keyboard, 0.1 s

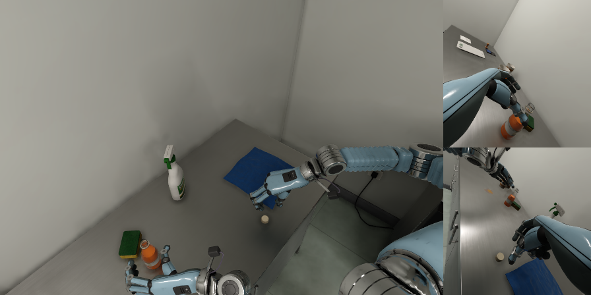R 137 776 499, 0 100 0, -100 0 -6, 44, tips 16 59 127, 26 120 127, 7 120 127, -9 63 71, -20 61 63. L -217 729 305, -44 28 85, 89 -2 46, 80, tips 16 -41 127, 25 -137 127, 6 -137 127, -11 -138 122, -28 -141 106. Camera 873, -2 71 70, 100 3 0

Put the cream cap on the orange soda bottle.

R> a2 f2 s1 L> d4 f18 s5 k1 q1
